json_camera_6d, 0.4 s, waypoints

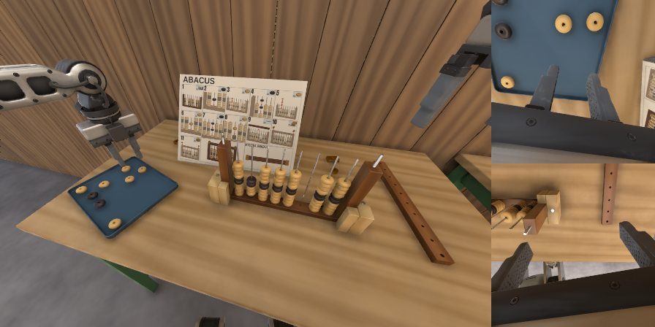R 337 -70 255, 0 76 66, 100 1 -1, 110. L -329 -16 467, 0 76 65, 63 -51 58, 36. Base. Head 1 41. Camera 401, 0 -76 -66
{"right": {"position": [0.337, -0.070, 0.255], "rotation": [0.020, -0.655, 0.755, 1.000, 0.014, -0.015], "gripper": 0.110}, "left": {"position": [-0.329, -0.016, 0.467], "rotation": [-0.773, -0.414, 0.482, 0.635, -0.506, 0.584], "gripper": 0.036}, "base": [0.000, 0.000, 0.000], "head": [0.020, 0.715]}

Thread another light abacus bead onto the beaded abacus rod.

{"right": {"position": [0.337, -0.070, 0.255], "rotation": [0.020, -0.655, 0.755, 1.000, 0.013, -0.015], "gripper": 0.110}, "left": {"position": [-0.378, 0.015, 0.504], "rotation": [-0.773, -0.417, 0.478, 0.635, -0.506, 0.584], "gripper": 0.036}, "base": [0.000, 0.000, 0.000], "head": [0.020, 0.715]}
